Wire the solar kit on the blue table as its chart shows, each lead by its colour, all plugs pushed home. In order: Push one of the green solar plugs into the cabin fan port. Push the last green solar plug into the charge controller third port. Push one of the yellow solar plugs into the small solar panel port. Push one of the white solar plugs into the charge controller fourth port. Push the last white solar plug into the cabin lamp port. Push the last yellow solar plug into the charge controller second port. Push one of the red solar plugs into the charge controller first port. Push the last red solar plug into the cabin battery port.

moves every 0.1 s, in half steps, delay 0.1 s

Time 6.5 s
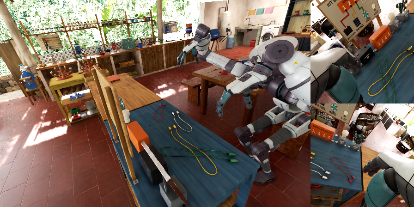C529 R557578544500600500401500484119t521486652i530630654m506630655e616585641 L575592389500600501599500516119t521514652i530370654m506370654e675600330

hold
R502494500e490506495 L500492500e490506501
R504478500e473512486 L502478500e474512504
R502460500e466506479 L502460500e465510511
R500450500e464496473 L502450500500500500500e457504514
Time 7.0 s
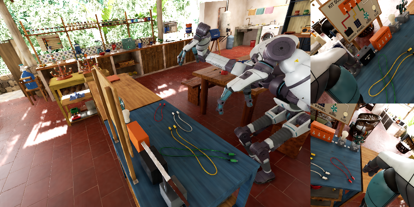C529 R557573544500600499401499484119t521486652i530630654m506630655e611586638 L575587389500600501599500516119t521514652i530370654m506370654e670601331

R502444500e467488471 L502444500e453498518
R500456500e478484478 L500454500498500500500e465492515
R500470500e487486487 L500470500e477490512
R498470500e489482487 L498468500e477490514
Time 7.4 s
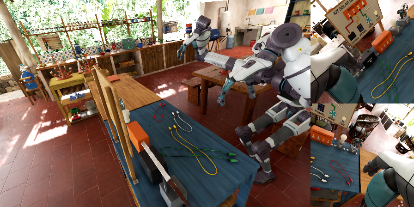C529 R557564544500600499401500484119t521486652i530630654m506630655e607583634 L575577388499600501599500516119t521514652i530370654m506370654e663600333

R498466500e491480487 L498466502e473490516
R496478498e491486489 L496478500e475498516
R496494498e491500491 L496496498500500498500e477510514
Le483512509
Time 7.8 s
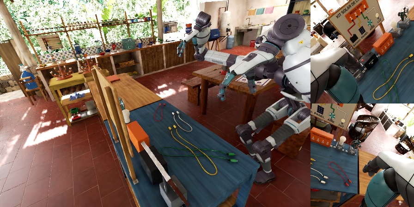C529 R557559544500600499401500484119t521486652i530630654m506630655e605581632 L575573389500600501599500515119t521514652i530370654m506370654e658600336

L498502500
hold
hold
B501501502
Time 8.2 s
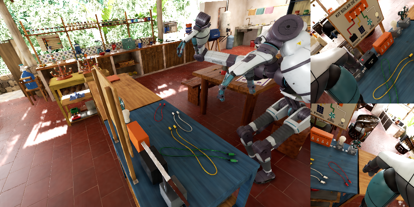C529 R556559544500600500401500484119t521486652i530630654m506630655e604581631 L575573389500600501599500515119t521514652i530370654m506370654e657601337

B507504512
B516511528
B526518546
B533524559
